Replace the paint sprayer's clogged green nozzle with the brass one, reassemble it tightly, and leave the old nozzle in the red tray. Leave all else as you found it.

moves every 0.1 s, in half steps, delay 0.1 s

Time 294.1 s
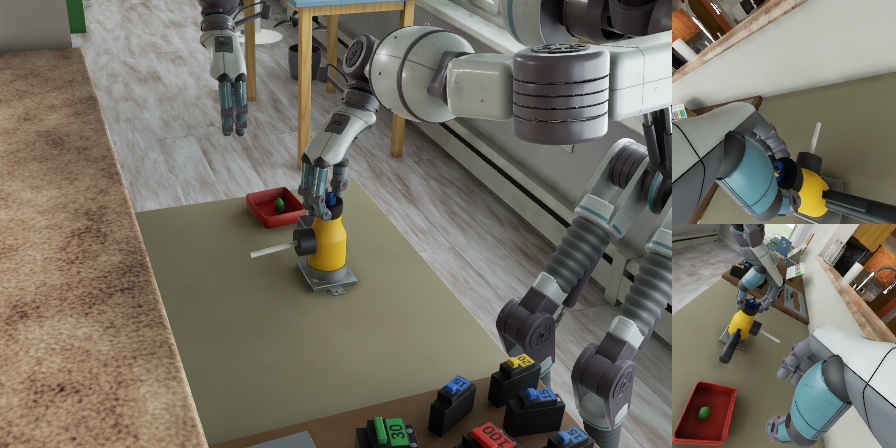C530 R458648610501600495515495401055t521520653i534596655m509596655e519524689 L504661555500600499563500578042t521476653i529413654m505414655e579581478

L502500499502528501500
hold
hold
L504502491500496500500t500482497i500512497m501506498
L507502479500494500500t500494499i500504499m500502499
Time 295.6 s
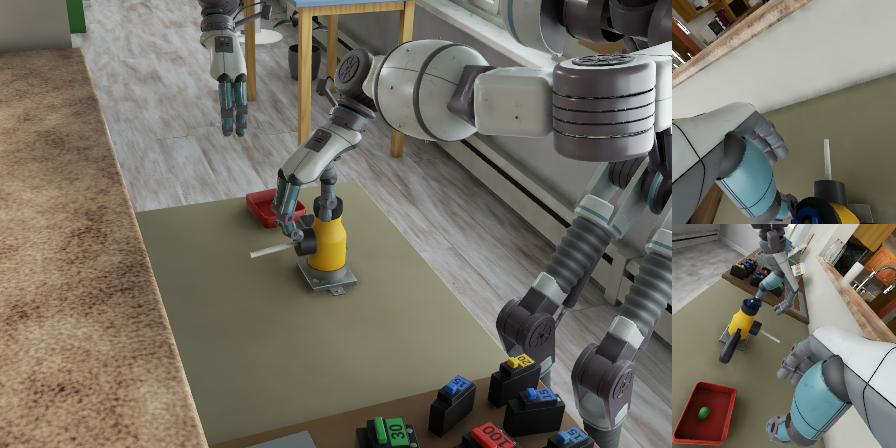C530 R458648609501600495515495401055t521520653i534596655m509596655e520524689 L493661540501600501568499574053t518478652i529404655m506404655e582582474

L491502560498492501500t506507501
L516502558499492502500t503509501e473504536
L536502548499492502500t499508501e485500521
L549502534500494500500t497506500e492500510
L557502512500494500500t496504500
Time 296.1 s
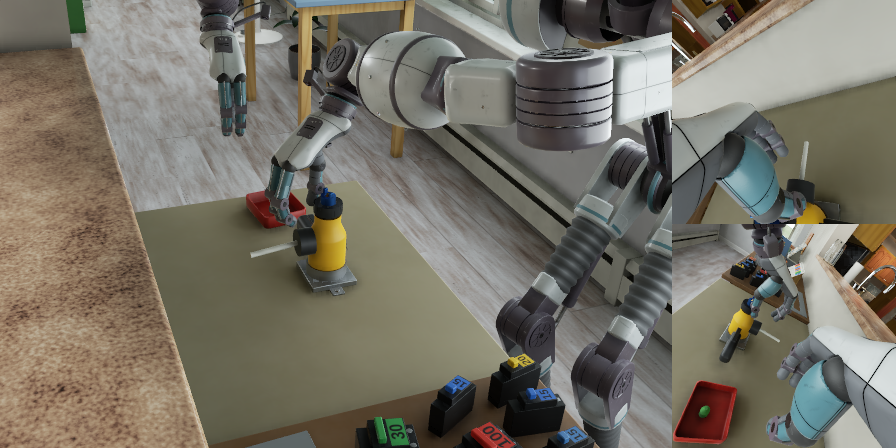C530 R458648610501600495515495401055t521520653i534596655m509596655e520524689 L495662553500600500563500578059t526483654i529404655m506404655e577583481

L558500493500494500500t496503500
L550500470500494500500t496500500
L536500455499494498500t496498500e529496463
L514500444499492498500t498496500e527492468
L495500443499492498500t499495500e524494473
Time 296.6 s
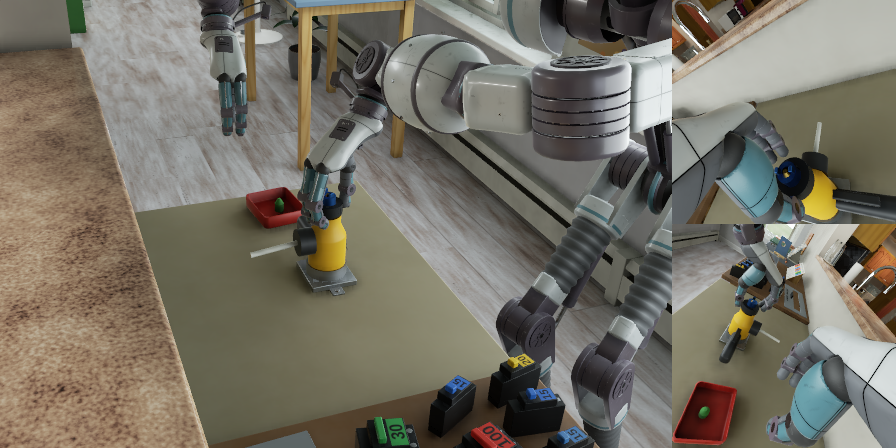C530 R458648610501600495515495401055t521520653i534596655m509596655e520524689 L507662548500600500558500581062t521486654i529404655m506404655e583583473

L474502451499492498500t500494500e514498484
L459502462500494500500t502494500e503500497
L447502481500494500500t503494500e486502516
L443502503500492500500t505496500e475504530
L452502528500492500500e464508543
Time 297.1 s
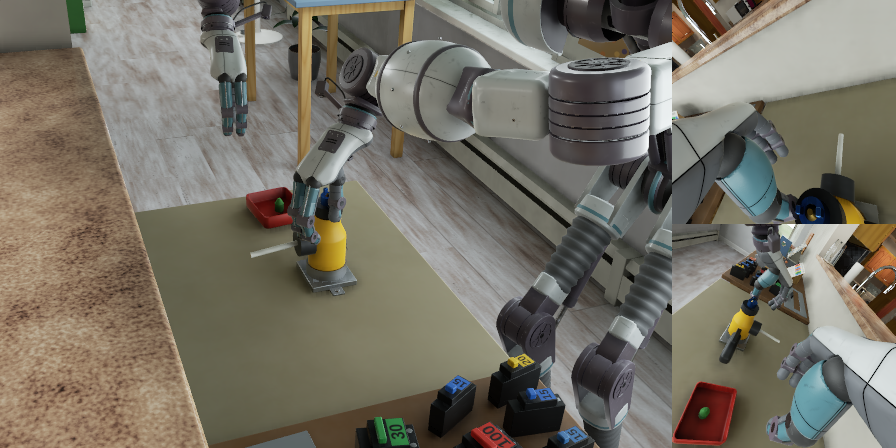C530 R458648609500600495515495401055t521520653i534596655m509596655e519524689 L498662538500600500553500585054t519479653i529404655m506404655e582583474

L464500545500492500500t504501500e460508550
L485502558500494500500t504504500
L504502561499494502500t502507500
L527502555499494502500t500508500
L543500542498494501500t497508500e490504515
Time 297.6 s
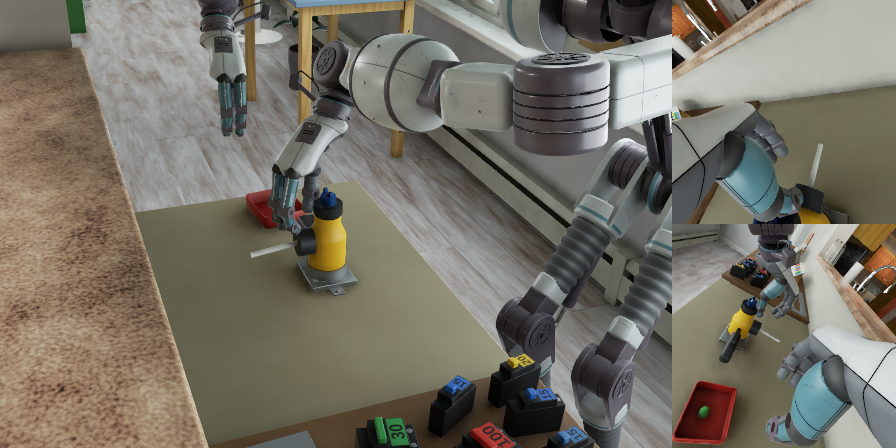C530 R458648610501600495515495401055t521520653i534596655m509596655e520524689 L493662549500600500548500588052t526477653i529404655m506404655e575586483

L550500530500494500500t496507500e497502505
L546500517500494500500t494504500e500502500
L535502507499492498500t495502500
L519502501499494498500t498498500
L506500500t500496500
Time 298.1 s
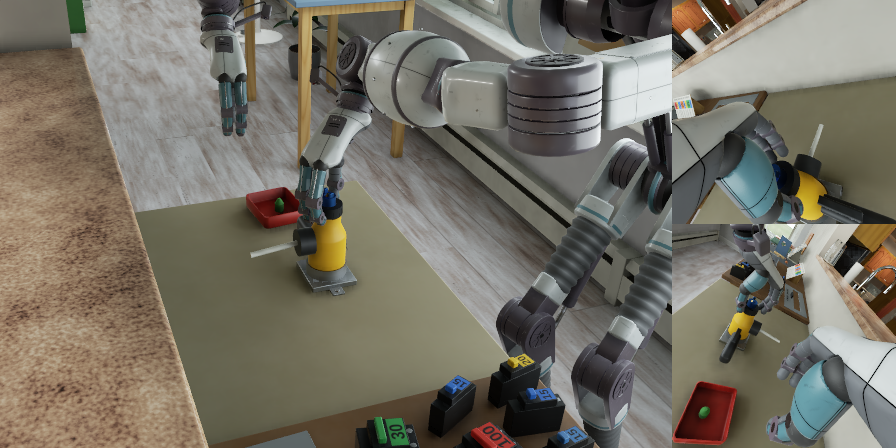C530 R458648609501600495515495401055t521520653i534596655m509596655e520524689 L504662554500600500542500591060t521484653i529404655m506404655e575587484

L502500499
hold
hold
L509500494
L515500486500498500500
L520500474
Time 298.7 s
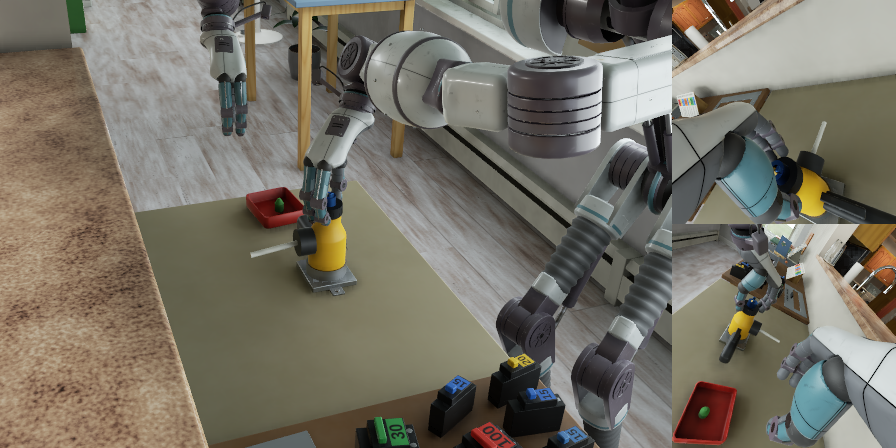C530 R458648610501600495515495401055t521520653i534596655m509596655e520524689 L505662553500600500542500591056t521481653i529404655m506404655e576587482

L520500466
L515502457t500498500e526490466
L509502456
L509500464
L514500484t502495501
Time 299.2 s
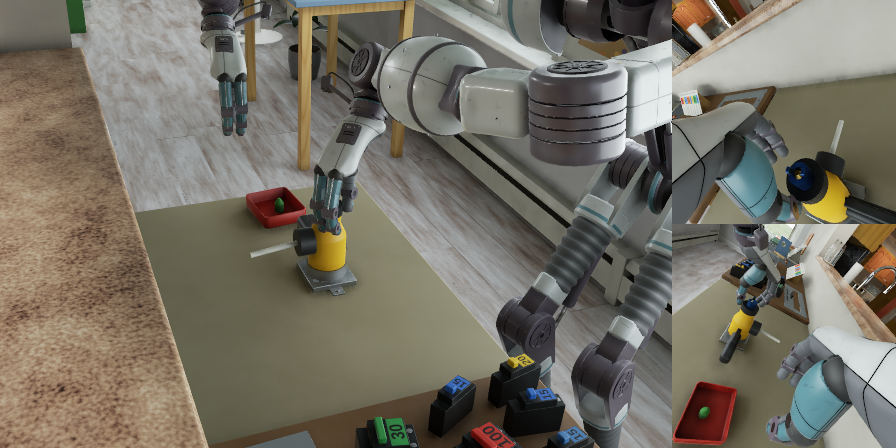C530 R458648610501600495515495401055t521520653i534596655m509596655e519524689 L509662545500600500541500591058t520482653i529404655m506404655e582586474

L512500513t501498500
L504500538
L491500552t500501500
L478500549e469500539
L468500536t500501500
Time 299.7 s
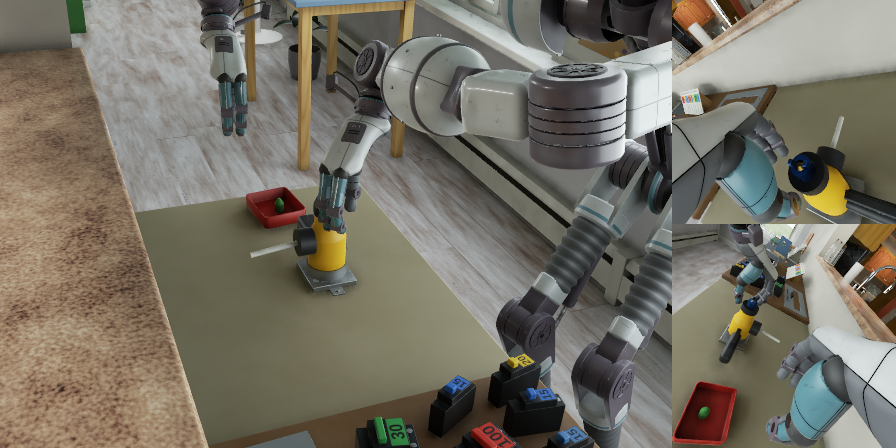C530 R458648610501600495515495401055t521520653i534596655m509596655e519524689 L510662551500600500541500591055t521479653i529404655m506404655e578587480

L464500520
L475500507
L490500503
hold
hold
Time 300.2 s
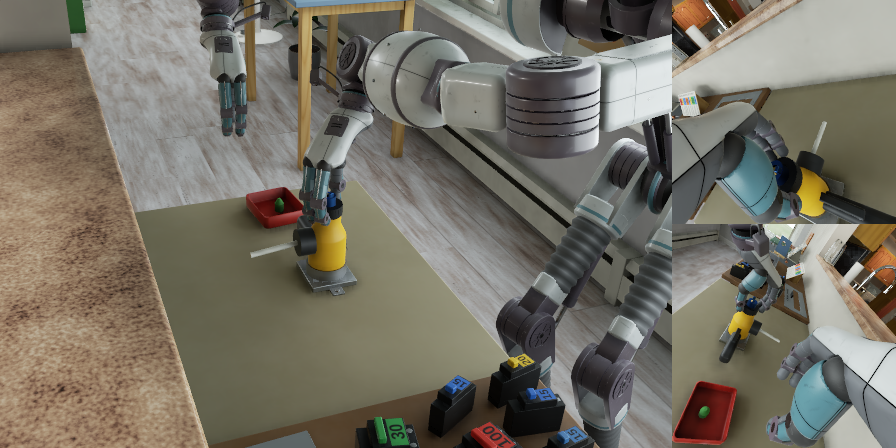C530 R458648609501600495515495401055t521520653i534596655m509596655e519524689 L504662554500600500541500591055t521480653i529404655m506404655e575587484

hold
L500500500500462500500t500497500i501503500m500504500e483498528
L499500498500424500500t500495500i501505500m500506500e470518550
L500500500500402500500i500505500m500506500e463522562
L500502500499406498500t500501500i500505500m500506500e469500554
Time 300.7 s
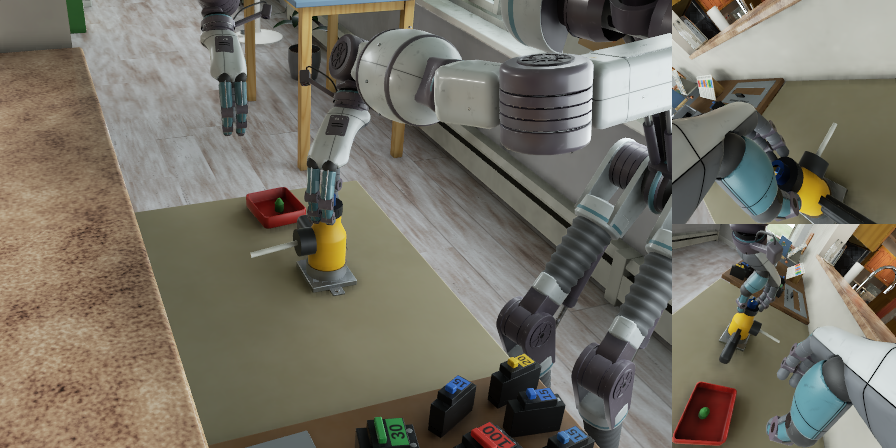C530 R458648609500600495515495401055t521520653i534596655m509596655e519524689 L504662554500600501509499600049t521477653i530408655m506408655e570589491

L499500498498440499500i500505500m500506500e477480539
L499498498498478499500t501500500i499500500m500501500
L502500499499508498500t502486498i500507498m500504498
L501498502500522500500t503472494i500515496m500508496
L500500500500542500500t503464491i500521495m501512496e511498478
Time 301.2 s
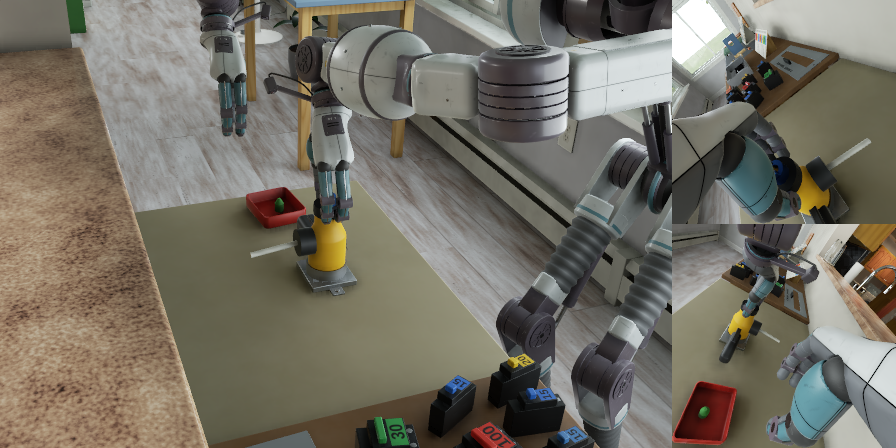C530 R458648609501600495515495401055t521520653i534596655m509596655e519524689 L504662554500600500479500598044t522476653i530412654m506413654e568586495

L500498500500560500500t502466491e523516461
L500498500500582500500t502465490i499522494m501513496e533516446
L498500501501598502500
L500500500502606501500
L500500500502608501500
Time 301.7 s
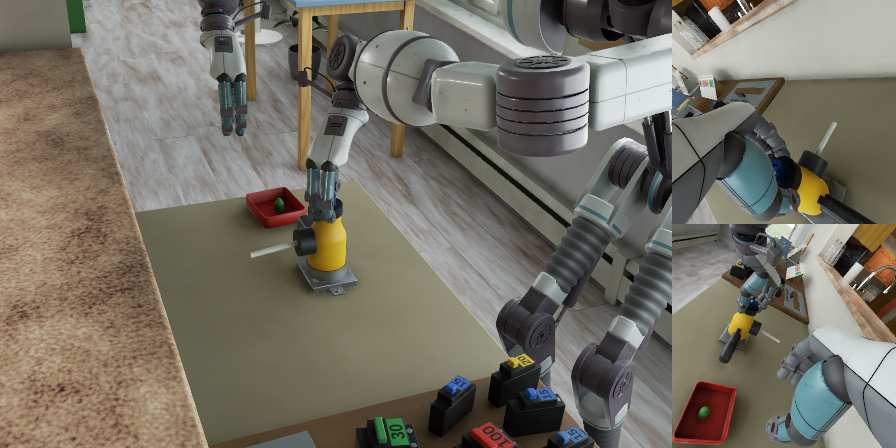C530 R458648610501600495515495401055t521520653i534596655m509596655e519524689 L504662555500600500543500590042t521475653i530413654m506413654e576585482

L500500500502608501500
L500500500502608501500
L502500499502606501500e576484419
L502500499502606501500
L502500499504598501500e557476449
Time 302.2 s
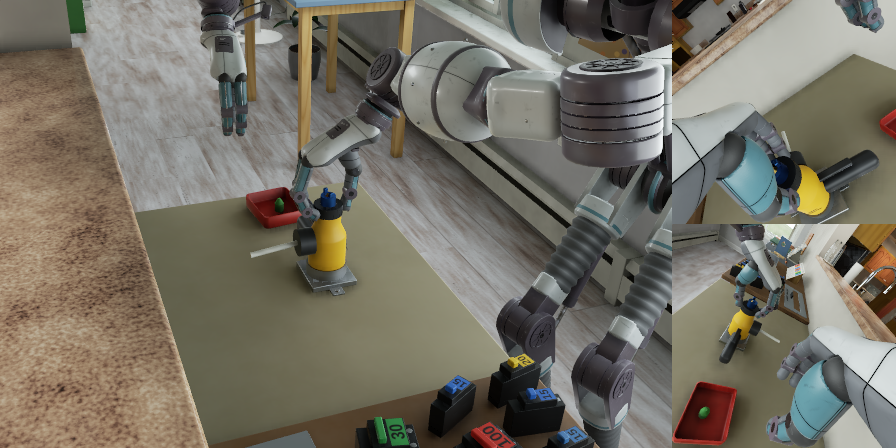C530 R458648609501600495515495401055t521520653i534596655m509596655e519524689 L505663555501600499598500519042t521475653i530413654m506413654e592580463

L499500498504588501500
L500500500504578501500
L500500500504568499500e516468490
L499500498504560499500
L499498498502556499500
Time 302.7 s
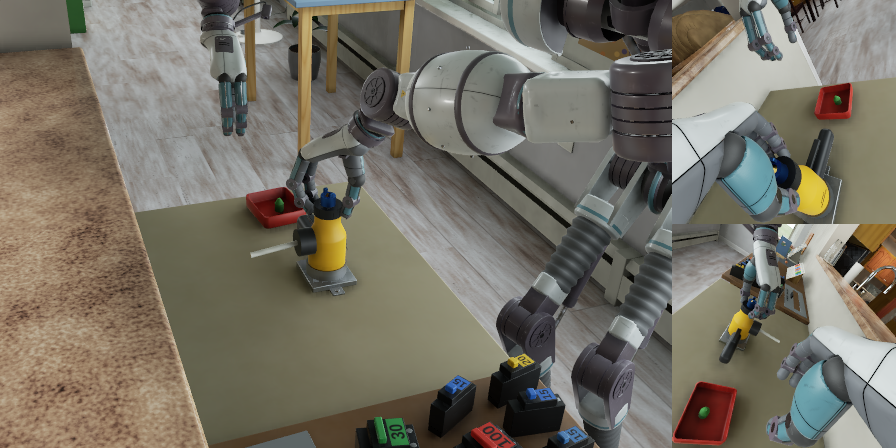C530 R458648609501600495515495401055t521520653i534596655m509596655e520524689 L505663555500600499587499451042t521475653i530413654m506413654e599573458

L498498501502556501500
L498498501502556499500e502562493
L498498501502554499500e504602493
L498498501502550499500e503608497
L500498500502542499500
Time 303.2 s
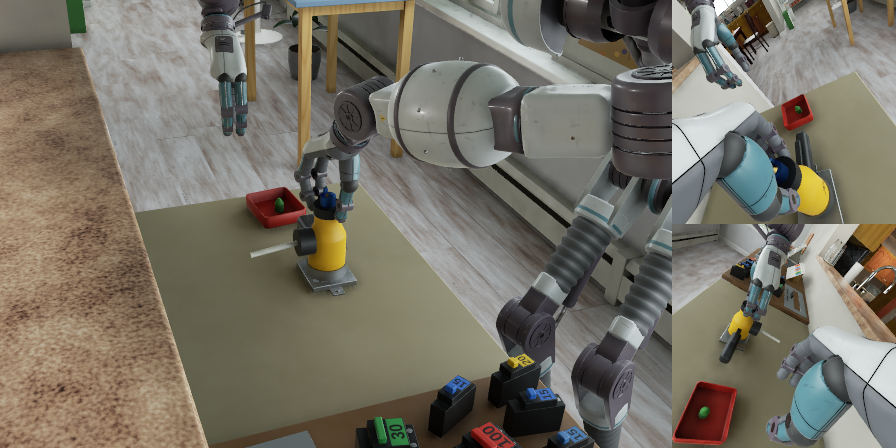C530 R458648609501600495515495401055t521520653i534596655m509596655e520524689 L506663555500600499554500416042t521475653i530413654m506413654e599588457

L498498501502526499500
L498498501502512499500
Lt502468492i500519495m500511497
Lt503465490i500521494m500512496
L499498502
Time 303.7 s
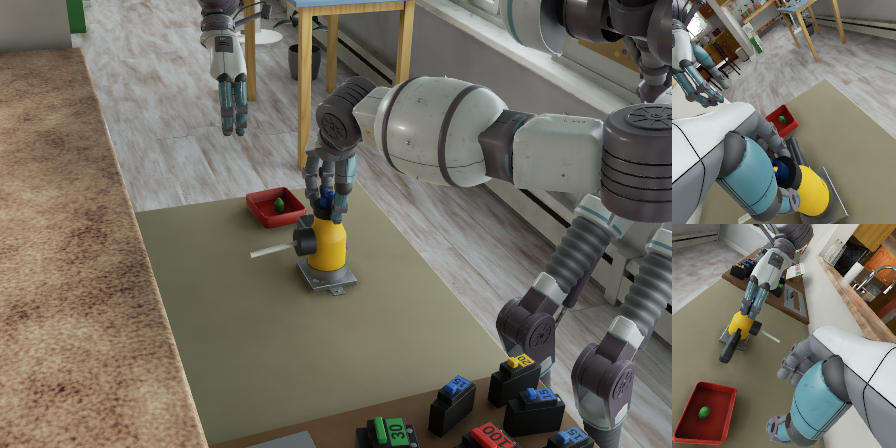C530 R458648609501600495515495401055t521520653i534596655m509596655e520524689 L506663555500600500539500408042t521475653i530413654m505413655e599593458

L499498502500498500500t501480496i499512497m501507498
L499498502500496500500t500498500i500501500m500501500
L499498502500496500500t500501500i500499500m500499500
L498500501502494499500
L500500500502492499500t500499500i500499500m500499500
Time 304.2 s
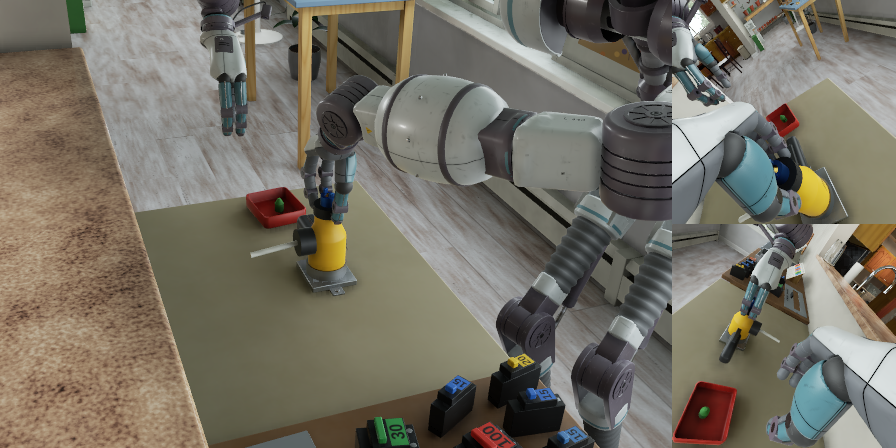C530 R458648610501600495515495401055t521520653i534596655m509596655e520524689 L505663555500600500542500409046t521478653i530411654m506412655e599593458

L500500500500490500500t500499500i500499500m500498500
L500500500500478500500t500503500i500495500m500495500
L498500501500458500500t501504500i500493500m500493500
L498500501500442500500t501503500
L498498501500438500500t501500500i499498500e507468494
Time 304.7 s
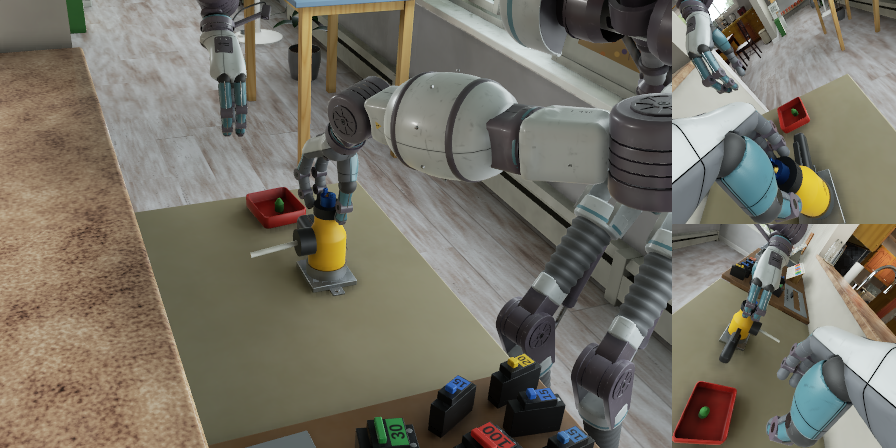C530 R458648610501600495515495401055t521520653i534596655m509596655e520524689 L505663555500600500565500424056t521482653i530405654m505405655e600586456

L500500500500438500500t500499500
L500500500500436500500
L498500501498430501500t500499500
L496500501498426501500
L496500501498418501500
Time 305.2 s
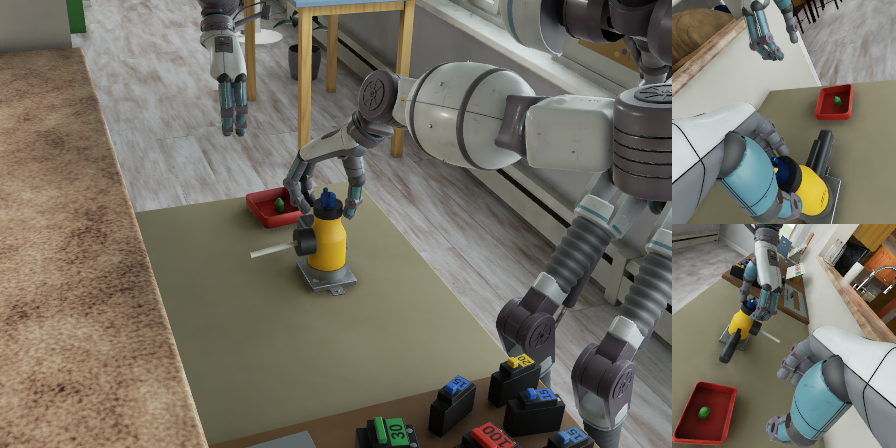C530 R458648609501600495515495401055t521520653i534596655m509596655e520524689 L505662555501600501596499473056t522480653i529405654m505404655e599587457

L498502499498406501500e457528539
L498500499498398501500
L498500499496394499500e430522569
L500502500496400499500
L500500500496416499500e440520568
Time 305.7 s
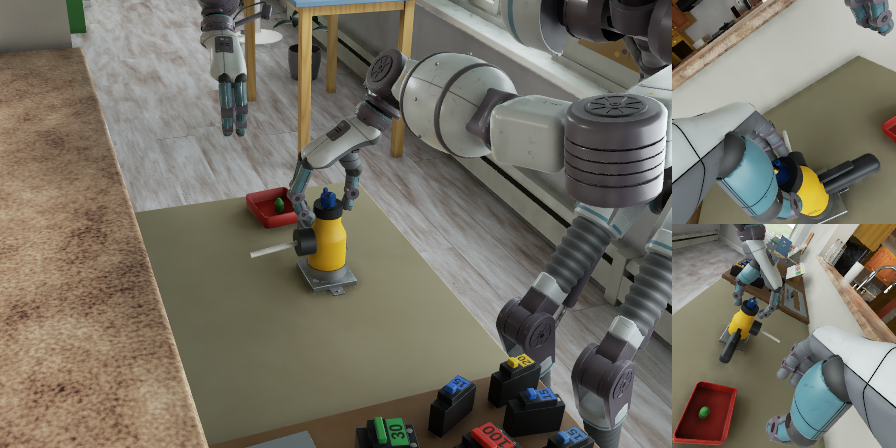C530 R458648610501600495515495401055t521520653i534596655m509596655e519524689 L504662555500600502583499555055t522480653i529405654m505404655e587594470

L500500500496440499500
L500498500495470497500
hold
hold
L502502499500500500500
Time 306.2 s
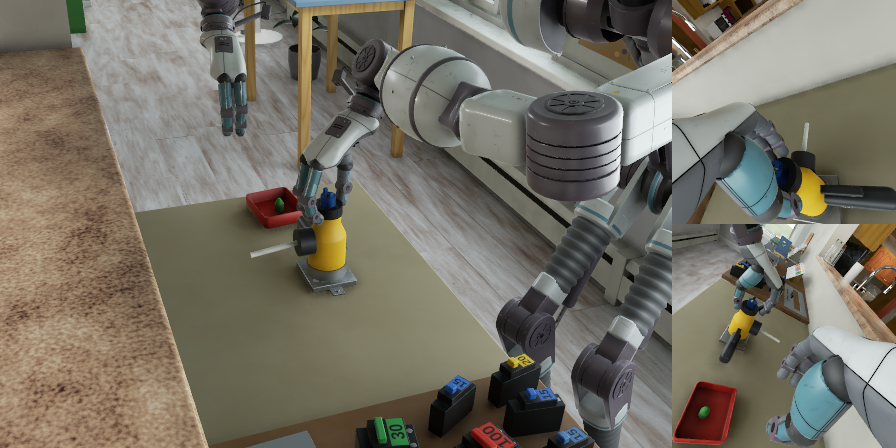C530 R458648610501600495515495401055t521520653i534596655m509596655e520524689 L504662555500600500566500575055t522480653i529405654m505404655e581597476

hold
hold
L500500500499502498500t500499500m500502500
L499500498499504498500t500495500i500504500m500505500
L499500498500504500500m500506500
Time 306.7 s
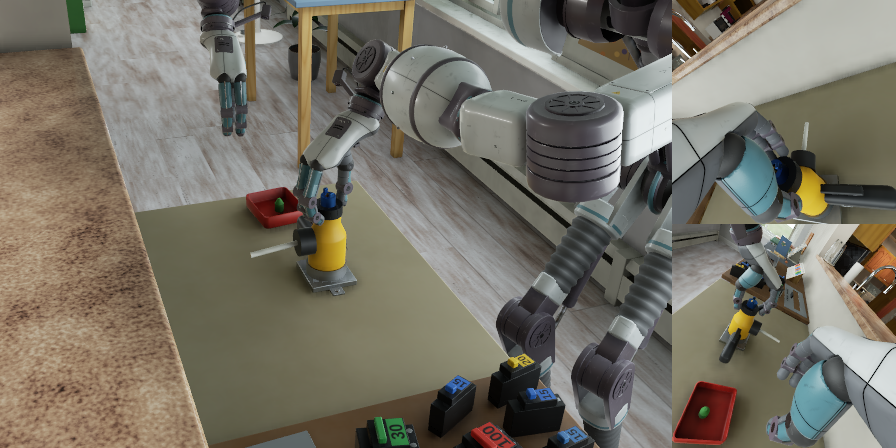C530 R458648610501600495515495401055t521520653i534596655m509596655e520524689 L504662555501600500567500575052t522479653i529406654m505406655e581597476

L500500500500504500500t500495500i500505500m500506500
L500500500500506500500t500501500i500504501m500506500
L500500500500510500500i500504501m500506500
L500500500500516500500t499498500i500501500m500501500
L500500500500524500500t500484497i500507498m500503498e514486482
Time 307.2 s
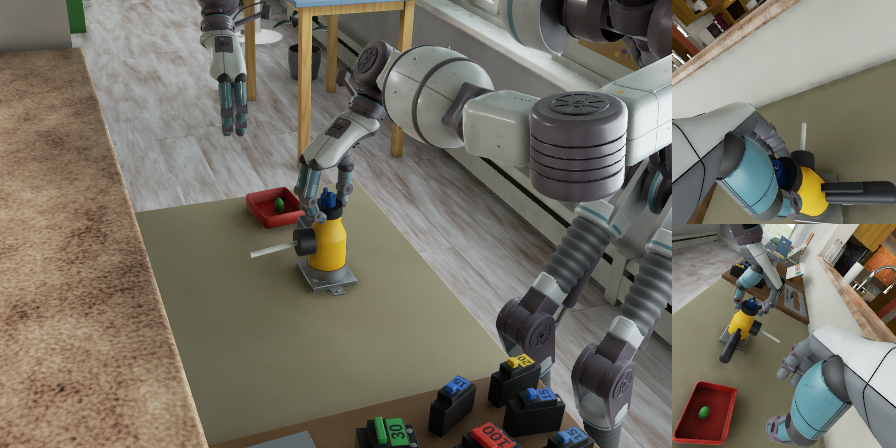C530 R458648609501600495515495401055t521520653i534596655m509596655e519524689 L504662555500600500572500570046t522479654i529411655m505413655e582596474

L501500502501542502500t501471494i500516496m501508497
L501500502501560502500t503464490i500522494m501512496e541478452
L500500500502580499500m501512496
L500500500502592499500t504464490i500523494m501514496e562478438
L500498500502592501500
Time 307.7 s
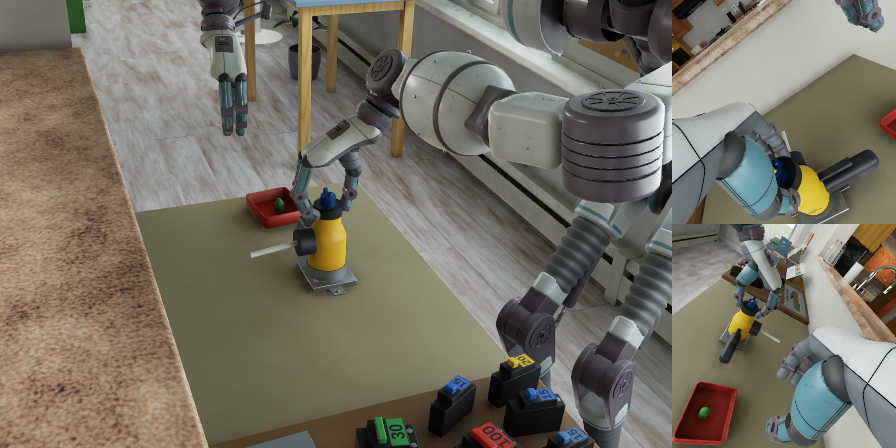C530 R458648609501600495515495401055t521520653i534596655m509596655e519524689 L504663555501600499598499521041t523475653i530413655m506414654e592591464

L501498502502580501500t502464490e548478456
L501500502504562501500
L501500502504546499500
L501500502502528499500t501467491i499520494m500511496
Lt500464489i499522493m501512495
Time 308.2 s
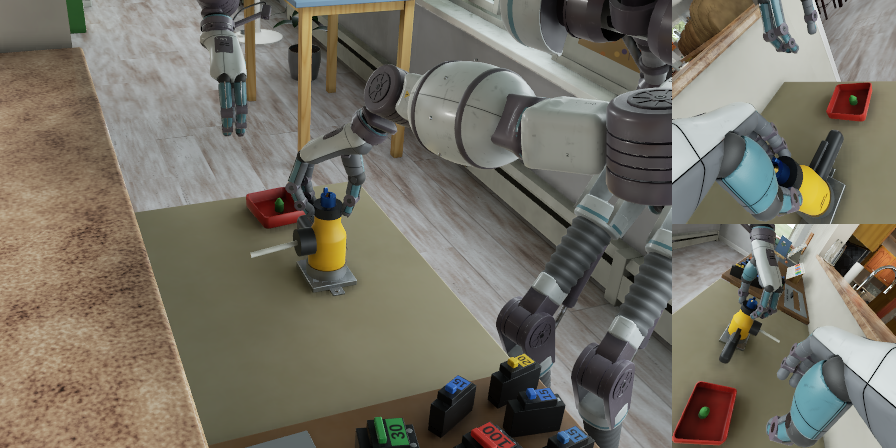C530 R458648609501600495515495401055t521520653i534596655m509596655e519524689 L505663555500600499596500471041t525475653i531413655m505415655e599587457

hold
Lm501512496
L501498502
L501498502502508499500
L501498502502518499500e503488497
L501500504500534500500e501464498
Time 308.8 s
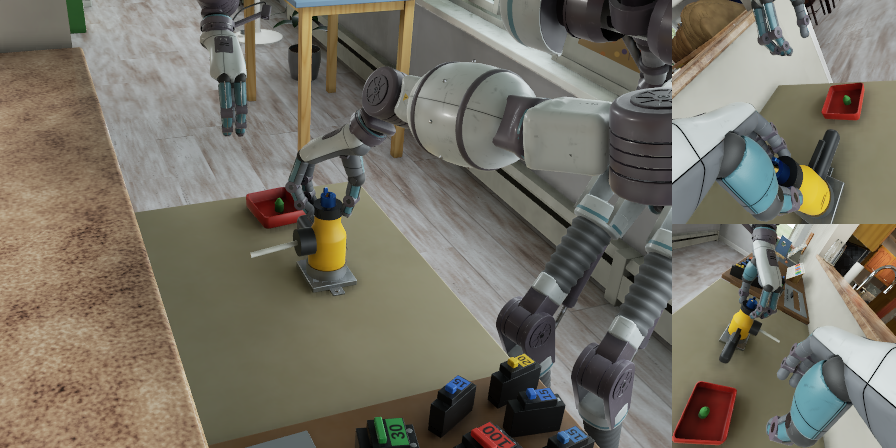C530 R458648609501600495515495401055t521520653i534596655m509596655e519524689 L505663555501600500594500466040t525475653i530413655m505415654e600586457

L503500503500548500500t498464490e500456500
L503498503500558500500
L503498503502562499500t496465490
L503498503502564499500
L503498505502564499500t491465489i500524493e497564503
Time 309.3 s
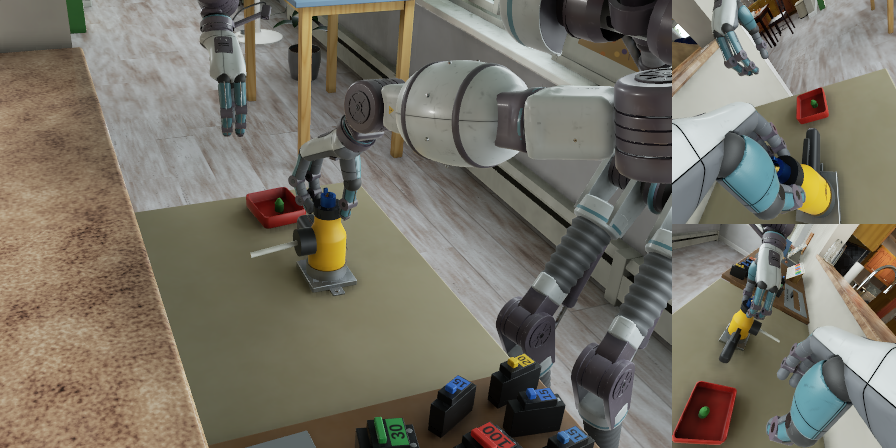C530 R458648609501600495515495401055t521520653i534596655m509596655e519524689 L505663555500600499569499428039t531473653i529412655m504416654e600582457

L505498505502564499500e498604507
L507498504502560499500t486466489e495616514
L507498504502552499500e491590519
L508498506501538498500t482467489m503509496
Lt479467489
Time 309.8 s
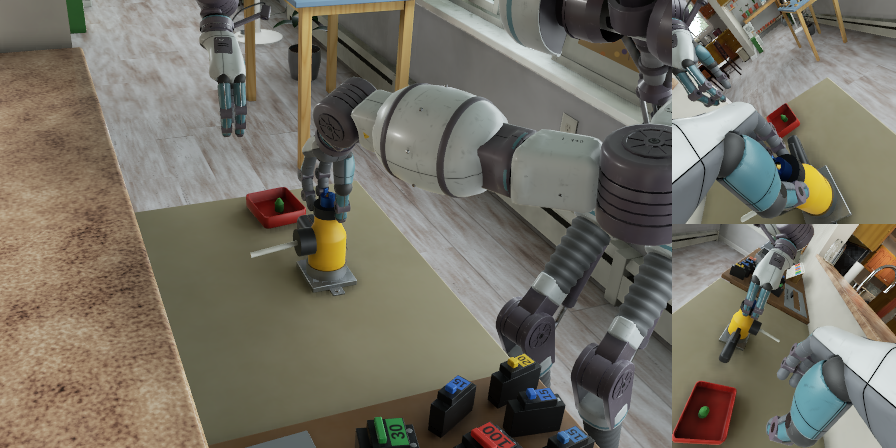C530 R458648609501600495515495401055t521520653i534596655m509596655e520524689 L504663554499600500536501407037t536472653i528411655m504418654e599602459

L510498506499514498500
Lt477467489
Lt476467489
Lt486473492i501521495m502508497
Lt493490499i501508499m501503499
L510496506t500501500i500499500m500499500
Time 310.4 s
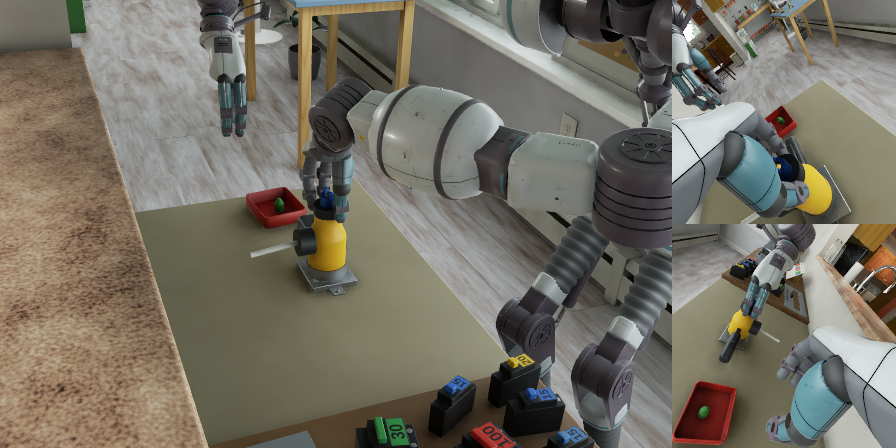C530 R458648609501600495515495401055t521520653i534596655m509596655e520524689 L504663554499600500534501406037t536472653i528411655m503418654e599602459

hold
L508494506t498501500m501499500
L508494506t498501500i500500499m501499500
L505494503t499502500i500498500m500498500
L502492501t496505500i500494500m501492499
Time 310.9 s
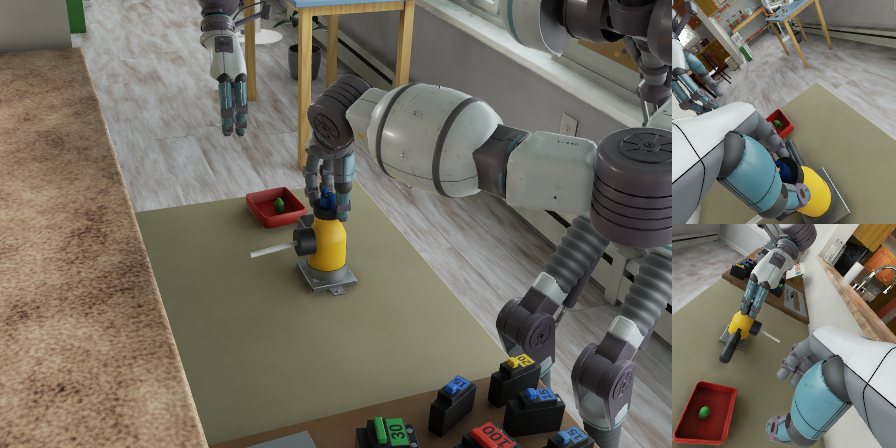C530 R458648610501600495515495401055t521520653i534596655m509596655e520524689 L505662555500600500531500405043t536475653i528409654m503414655e599602460

L500486500t490509500i501491500m501486499
L499472498t489510500i501490500m502485499
L500458500t492508500i501491500m502489500
L500442500t495504500i501495500m501495501e497466497
L502438499t497502500i501499500e499462496
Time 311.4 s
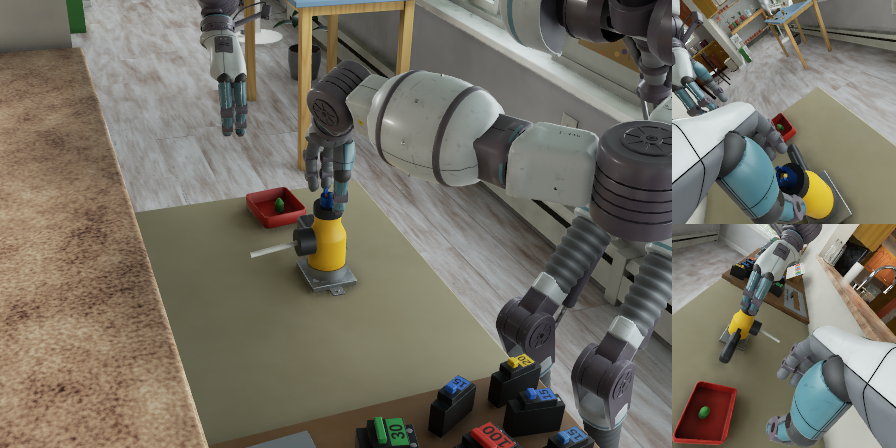C530 R458648610501600495515495401055t521520653i534596655m509596655e520524689 L505654555500600500530500405070t523487653i529396654m506396654e598598459

L505446495
L511462487i500501500
L525476470
L537478453
L553482436e562490454
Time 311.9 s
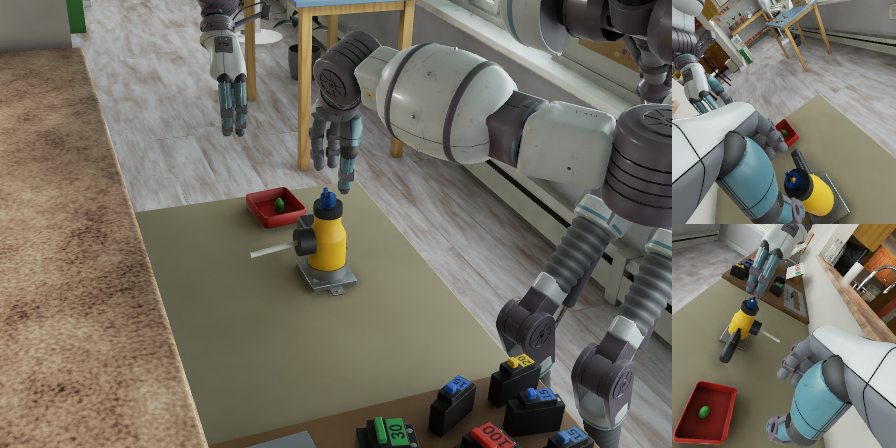C530 R458648610501600495515495401055t521520653i534596655m509596655e519524689 L510644550500600500530500405071t522488653i530396654m506396655e603593455

L561486426e575490449
L559492428e576494452
L552496438
L538498457
L523498471
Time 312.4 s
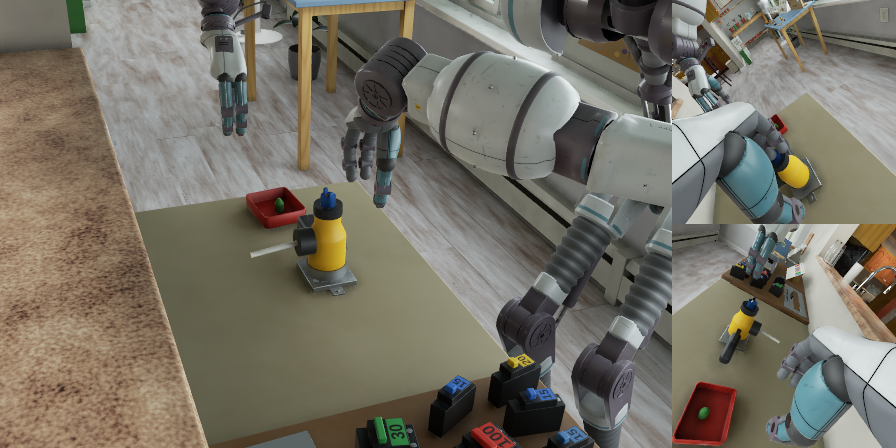C530 R458648609501600495515495401055t521520653i534596655m509596655e519524689 L523642534499600500530501405071t522488653i530396654m506396655e620593444

L511500487
hold
hold
L499500498
hold
hold
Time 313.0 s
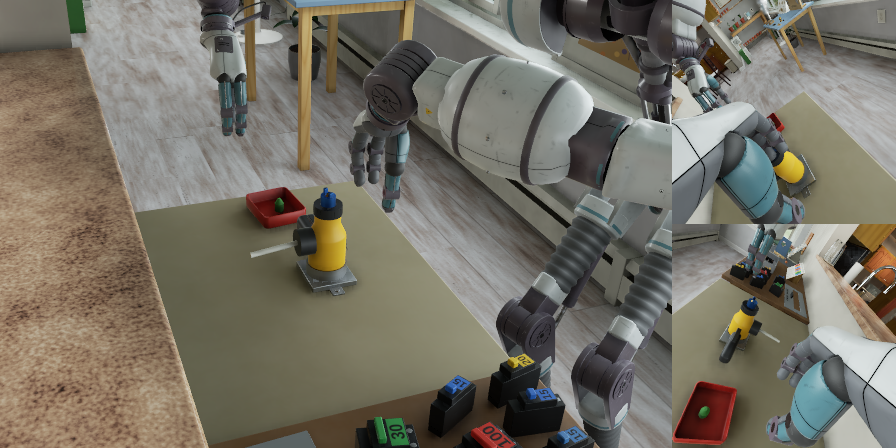C530 R458648610501600495515495401055t521520653i534596655m509596655e519524689 L525642532500600500530500405071t522488653i530396654m506396655e622593443

hold
hold
hold
hold
hold
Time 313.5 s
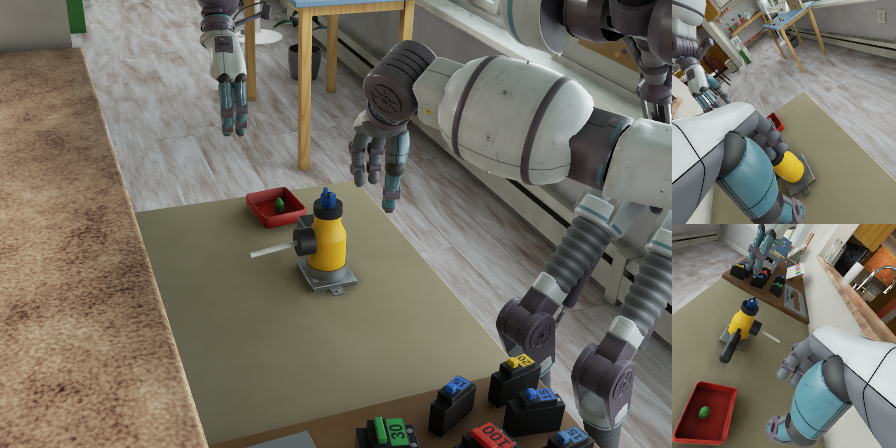C530 R458648610501600495515495401055t521520653i534596655m509596655e519524689 L525642532500600500530500405071t522488653i530396654m506396655e622593443

hold
hold
hold
hold
hold
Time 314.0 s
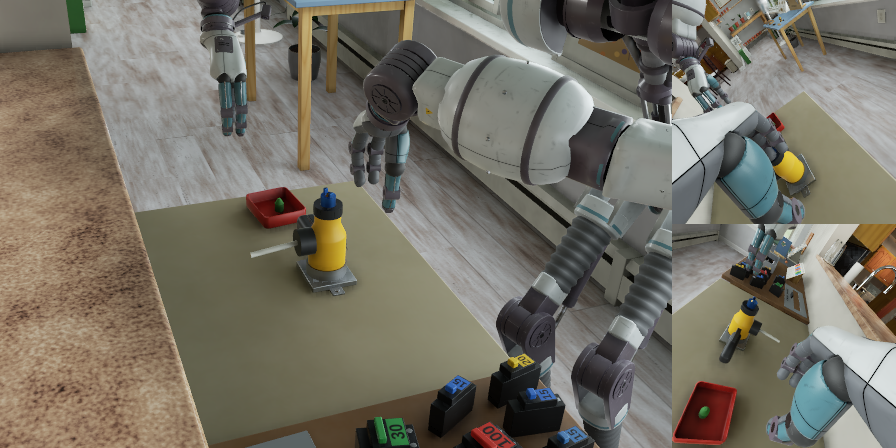C530 R458648610501600495515495401055t521520653i534596655m509596655e519524689 L525642532500600500530500405071t522488653i530396654m506396655e622593443

done
